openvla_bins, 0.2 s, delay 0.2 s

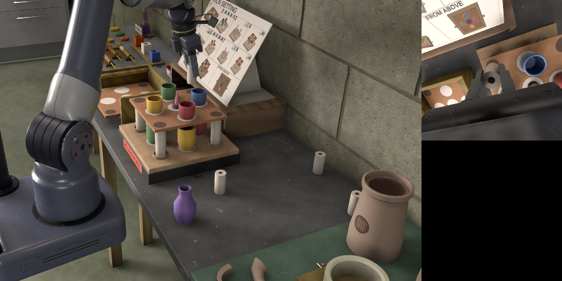R -54 -208 1483, 15 82 55, 41 45 -79, 28. Base. Camera 760, 3 -87 -49

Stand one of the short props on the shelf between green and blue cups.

128 128 128 128 128 128 56 128 128 128
